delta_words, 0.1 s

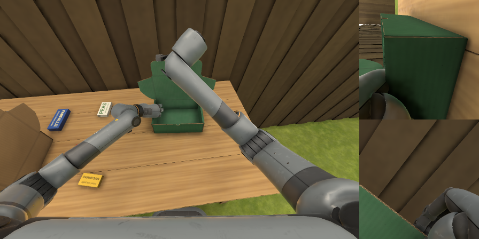R 6 338 547, -1 94 34, -4 -34 94, 5, tips 17 36 124, 24 57 125, 6 59 125, -13 56 121. L -132 603 509, 1 66 75, -100 0 2, 4, tips 17 -35 124, 24 -56 125, 6 -55 124, -13 -55 120. Base. Head -1 53. Camera 644, 0 80 60, 100 0 0

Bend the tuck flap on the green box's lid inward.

R away 1 close 5t500502500i500495500m500495500r500496500 L down 4 near 1 tipaway 1 close 4t504474489i500510496m500510495r500506498 B500500500
